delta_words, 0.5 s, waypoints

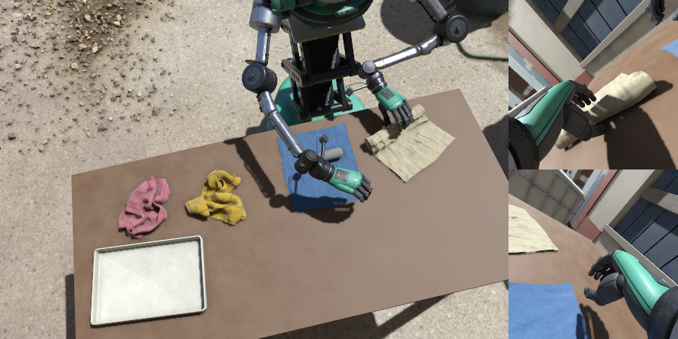R 256 1281 507, 44 88 -16, 83 -47 -30, 24, tips 15 27 124, 21 66 125, 4 66 125, -13 67 122, -27 69 109. L 415 1322 772, 34 82 -47, -43 57 70, 50, tips 15 -15 124, 21 -81 125, 4 -81 125, -12 -81 121, -28 -82 109. Base. Camera 2154, -6 91 42, 100 7 0

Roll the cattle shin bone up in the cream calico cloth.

R right 0 open 1t500499500i500501500m500501500l499499500 L up 3 tipaway 0 open 9t499510500i500500500m500499500r500500500l500499500 B500500500
